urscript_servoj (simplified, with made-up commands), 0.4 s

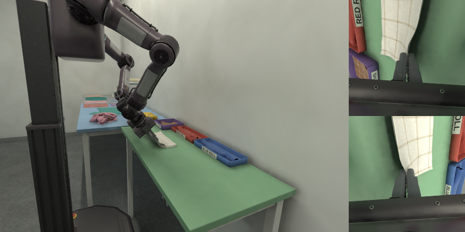R joints 61 18 -136 97 -7 -69 49, 372 -66 40, 64 0 -77, 77 0 64, 2. L joints 59 28 -138 100 16 -66 27, 372 114 40, 64 0 -77, -77 -1 -64, 2. Torso joints 871. Base. Camera 74 -933 365, 41 89 -21, 91 -42 3
right: servoj([1.0665, 0.3197, -2.3715, 1.6919, -0.1142, -1.2020, 0.8577])
right: rq_move(250)
left: servoj([1.0307, 0.4928, -2.4121, 1.7429, 0.2802, -1.1507, 0.4740])
left: rq_move(250)
set_torso([0.871])
set_base([0.000, 0.000, 0.0000])

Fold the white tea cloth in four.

right: servoj([1.0505, 0.2560, -2.4561, 1.6601, -0.0383, -1.2495, 0.8817])
right: rq_move(255)
left: servoj([1.0228, 0.4065, -2.5273, 1.6983, 0.4056, -1.1997, 0.4885])
left: rq_move(251)
set_base([0.000, 0.000, 0.0001])
